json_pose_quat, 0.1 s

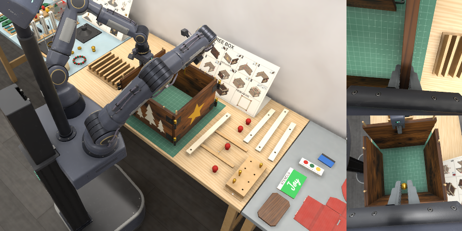R 536 -168 365, -6 42 -91, 99 13 0, 13. L 493 96 185, -1 0 -100, -14 99 0, 15. Base. Camera -237 -948 1313, 43 48 -77, 75 -66 1
{"right": {"position": [0.536, -0.168, 0.365], "rotation": [0.163, -0.644, -0.734, -0.142], "gripper": 0.013}, "left": {"position": [0.493, 0.096, 0.185], "rotation": [0.003, 0.069, -0.998, 0.002], "gripper": 0.015}, "base": [0.000, 0.000, 0.000]}

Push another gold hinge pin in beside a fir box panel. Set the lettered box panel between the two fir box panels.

{"right": {"position": [0.536, -0.169, 0.365], "gripper": 0.000}, "left": {"position": [0.495, 0.086, 0.186], "rotation": [-0.002, 0.068, -0.998, 0.001], "gripper": 0.000}}
